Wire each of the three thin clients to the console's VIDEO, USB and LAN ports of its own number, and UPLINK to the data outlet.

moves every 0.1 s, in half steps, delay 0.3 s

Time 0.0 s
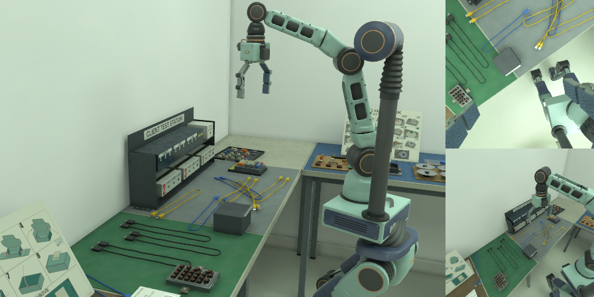C515 R526559639500600500565500576138e605527634

hold
B502500505
B508501518
B517502534
B524503549
B529504561
B531505566
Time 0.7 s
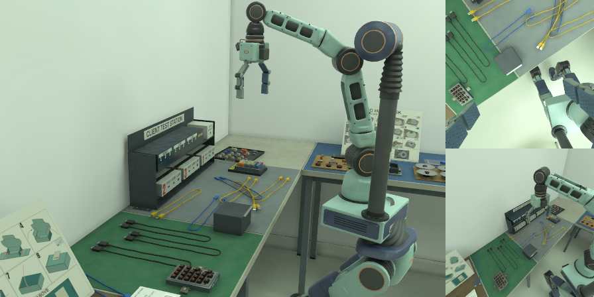C515 R524559636499600500563501578138e604527634

B532505567
B529504562
B524504552
B518503539
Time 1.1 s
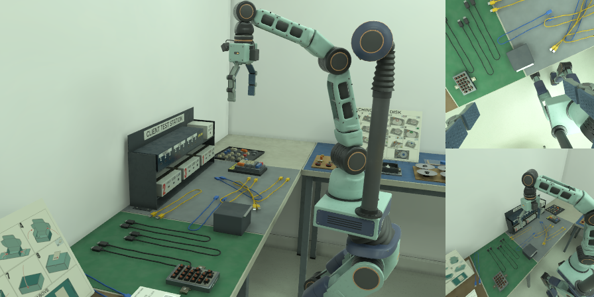C515 R513559622499600500547500588138e594527635

B510501522
hold
hold
hold
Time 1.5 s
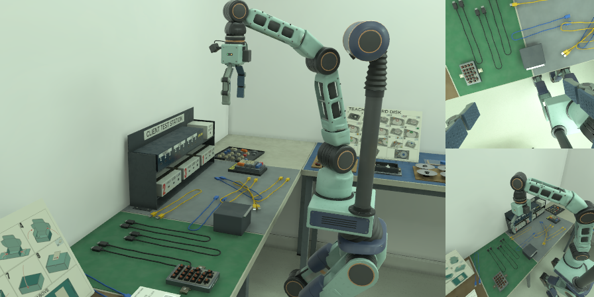C515 R507559610500600500534500594138e584527634

hold
hold
hold
R489510503
R474524507
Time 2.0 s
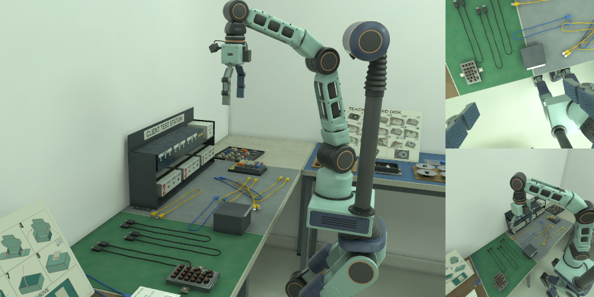C515 R507559610500600500534500594138e583527634

R451550513501500503500
R433570517502500505460
R426580520503500506460
R426580520503500508460
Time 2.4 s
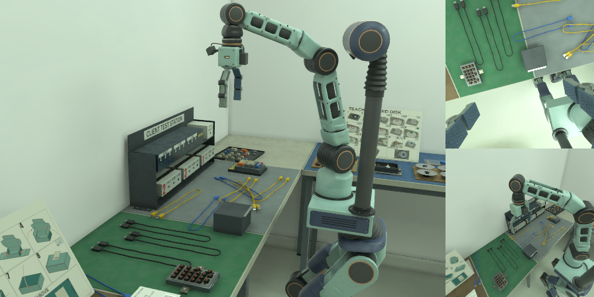C515 R503563611499600500534501594138e582527634

R443562515501500507460
R460544511502500505460
R469534509502500505460
R469536509502500505460
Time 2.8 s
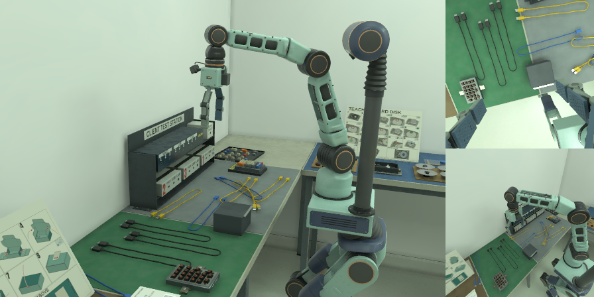C515 R488580615495600502534500594114e576529633

R463540510502500505460
R460542511501500507467
R463540510502500505500
R469534509502500505500
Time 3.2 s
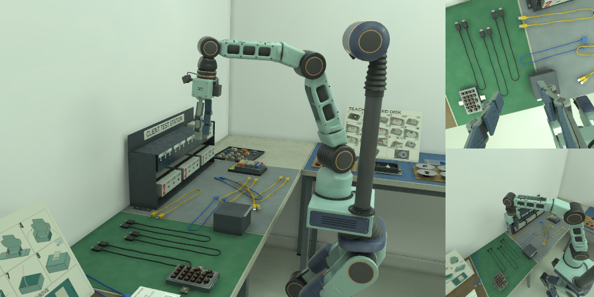C515 R480588617492600503534500594056e572531632

R471532508502500505500
R471532508502500505500
R471532508
R471532508501500503500
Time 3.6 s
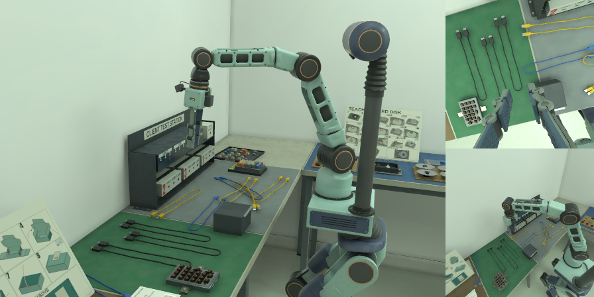C515 R473596619488599504534500594030e568533632

R473530509502500505500
R476528508502500505500
R469534507502500505500
R461542509502500505500
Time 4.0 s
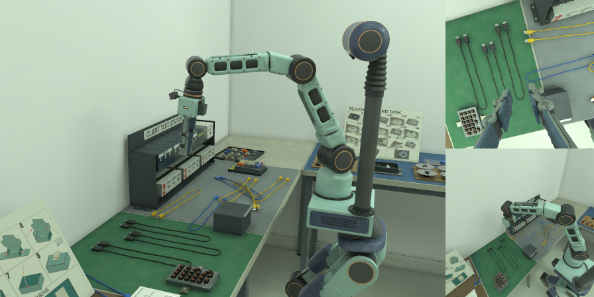C515 R467603621486599505534500594030e564535631

R451556513503500508500
R443564515503500508500
R450558515503500508500
R463542510
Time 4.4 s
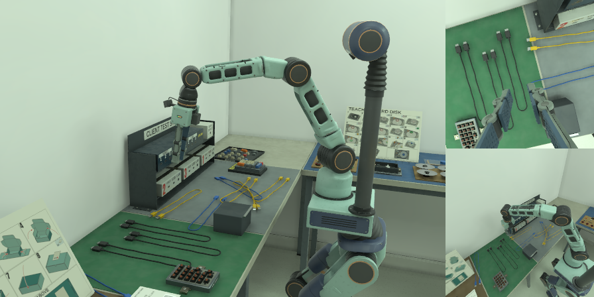C515 R459611623482598506534500594030e560537631

R474530507502500505500
R472530506
R472532506500500504500
R471532508502500505500
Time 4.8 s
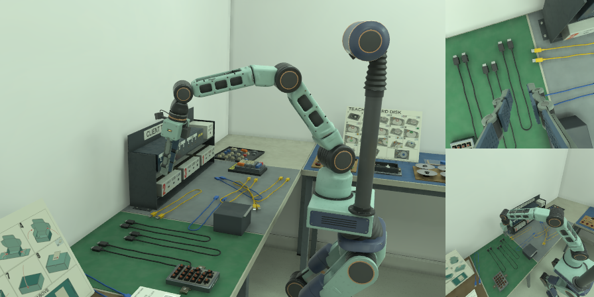C515 R450622626478597508534500594030e552542630

R473532509502500505500
R474530507
R474530507500500504500
R473530509502500505500
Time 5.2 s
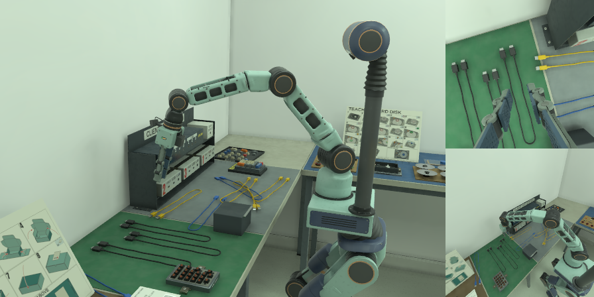C515 R444630627475596509534500594030e548545630

R468538510
R458550512502500505500
R440572516503500508500
R427586519504500509500
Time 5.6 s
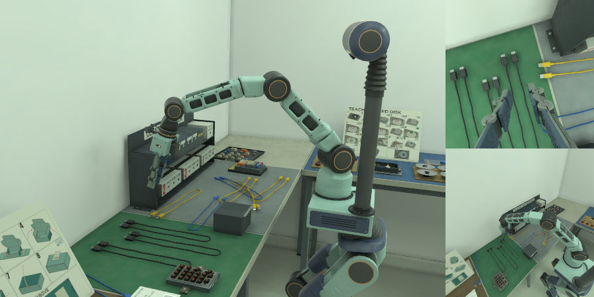C515 R438636629472596510534500594030e543549629

R425590520503500508500
R434582520503500508500
R452562514
R471540508
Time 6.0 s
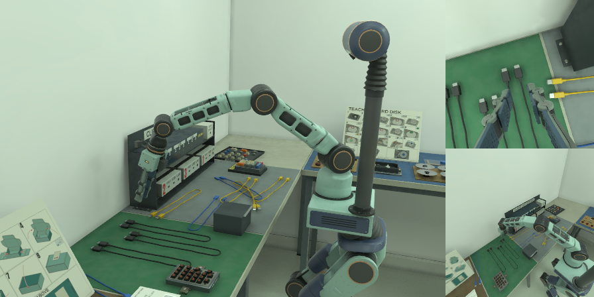C515 R424652633468594512534500594030e533561629

R487518504500498504500
hold
hold
hold
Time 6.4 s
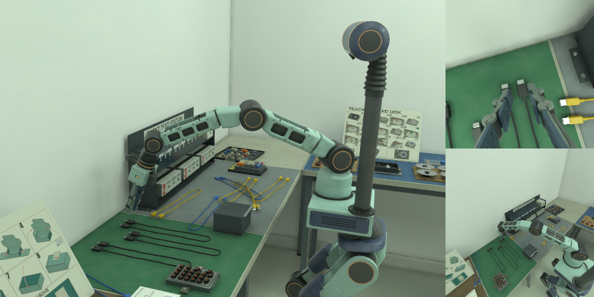C515 R415664635466593513534500594030e524575630

R501510498
R504522500
R506536501500502500500
R506540501
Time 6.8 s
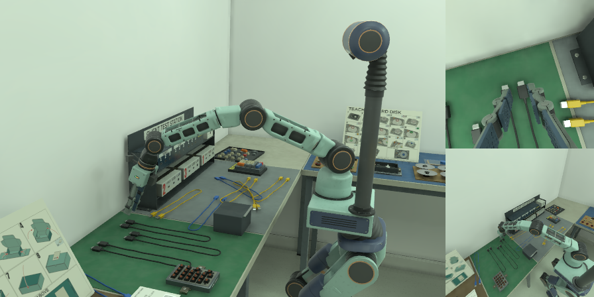C515 R415665635464593513534500594030e525574630

R504534500
R502524501
R500518500
R500518500
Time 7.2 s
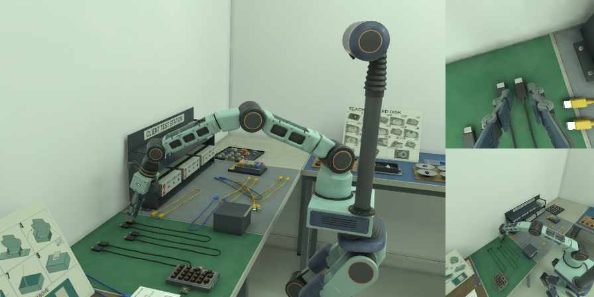C515 R417672635465593513534500594030e524576630

R500512500
R500504500500500500470
hold
hold
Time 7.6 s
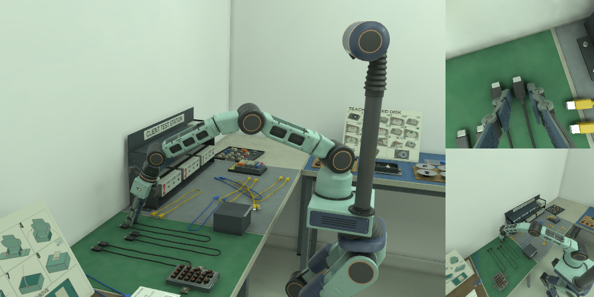C515 R417676635464593513534500594030e523578629

hold
hold
hold
hold
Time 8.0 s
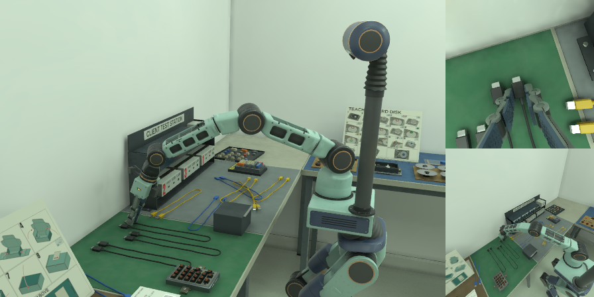C515 R417676635464593513534500594020e523578629

hold
R504490502
R509470505
R524440515
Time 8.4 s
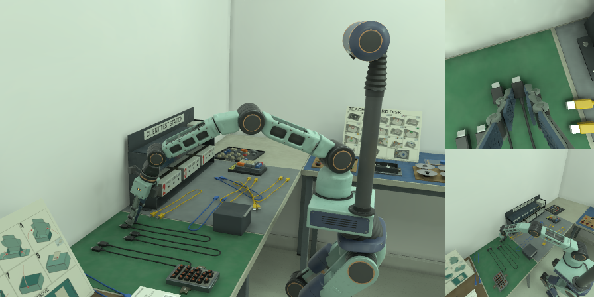C515 R417676635464593513534500594020e523578629

R541420526
R562418541
R578426554
R586438565
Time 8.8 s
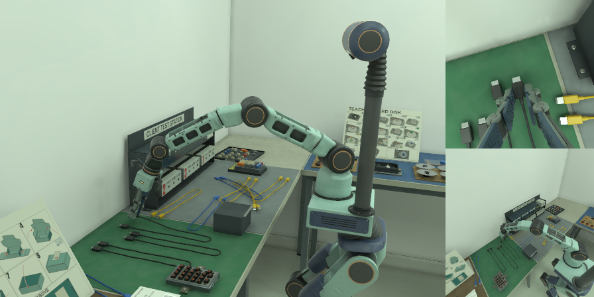C515 R420667637464592513534500594020e526572630

R588448570
R587460579
R587468584
R583478588
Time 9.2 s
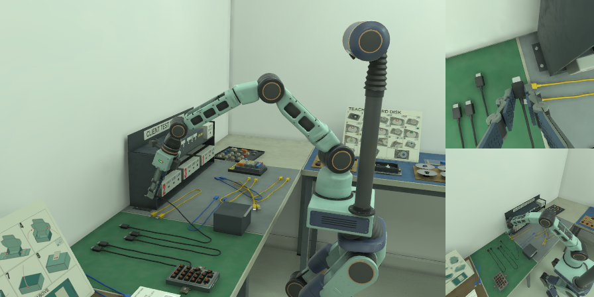C515 R437652650463592513534501594020e540552635

R581482596501500498500
R576490602
R570498604
R562506606
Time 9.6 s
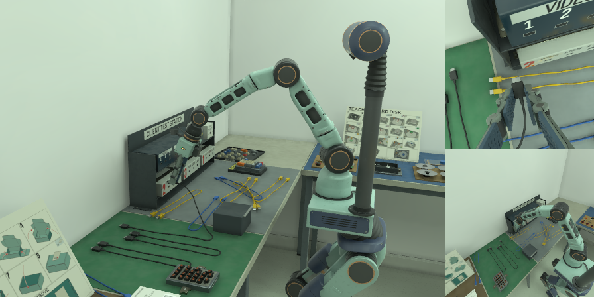C515 R455646668464592513534500594020e555539644

R554510609
R546518612
R540522615
R528530616502500501500
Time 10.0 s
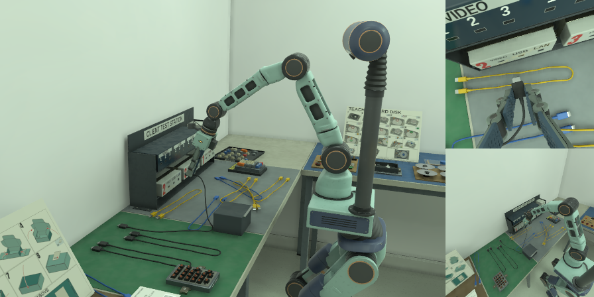C515 R470645691464592513534500594020e564534653

R518536617
R507540609
R495538597
R487530568
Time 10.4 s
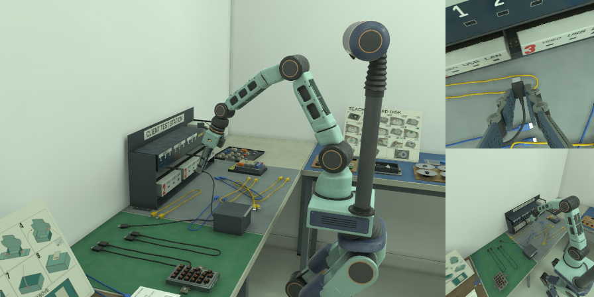C515 R478651716464592513534500594020e565536665

R485520537
R490508515
R495502504
R500500500
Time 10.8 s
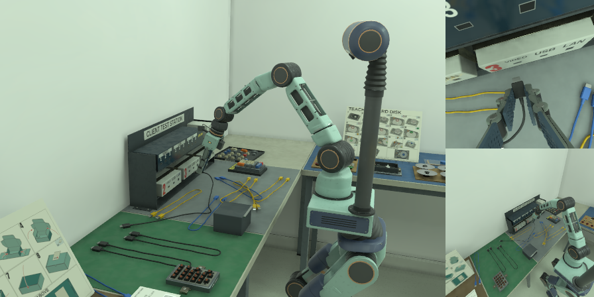C515 R477658734464592513534500594020e560545678

hold
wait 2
R497500501
R494500503
R491500504
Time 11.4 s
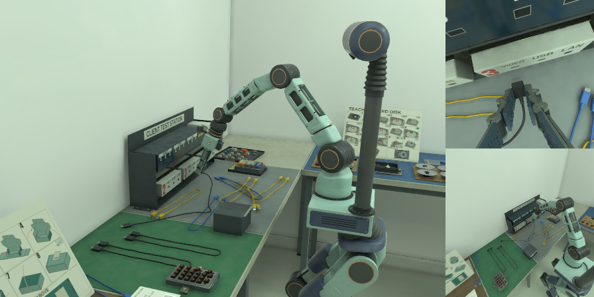C515 R476659735464592514534499594020e559546680

R490500506
R490500506
R490500506498498499500
R490500506
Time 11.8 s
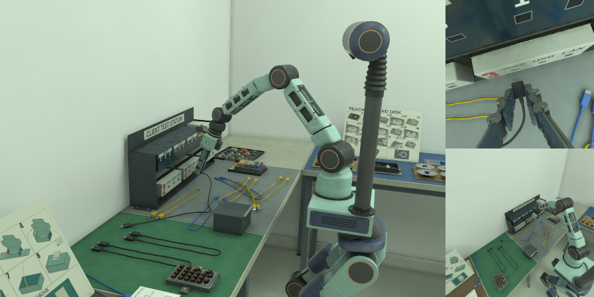C515 R475659736464592514534499594020e558547680

R491500504500500500500
R489500503
R489500503
R491500504
